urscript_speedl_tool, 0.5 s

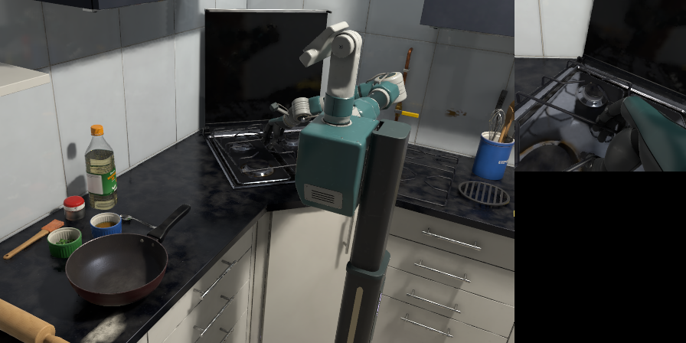R 84 766 1793, -34 94 -8, -32 -4 94, 29, tips 14 16 123, 23 65 125, 7 54 125, -10 43 56, -22 42 50. Base. Camera 1751, 2 45 89, 100 -6 0

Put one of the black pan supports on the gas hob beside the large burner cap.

speedl(in_tool([-0.013, 0.000, 0.025, 0.00, 0.00, 0.00]), a=5)
rq_move(220)
set_thumb([0.000, 0.000, 0.000])
set_index([0.000, 0.000, 0.000])
set_middle([0.000, 0.000, 0.000])
set_ring([0.000, 0.000, 0.000])
set_little([0.000, 0.000, 0.000])
set_base([0.000, 0.000, 0.000])
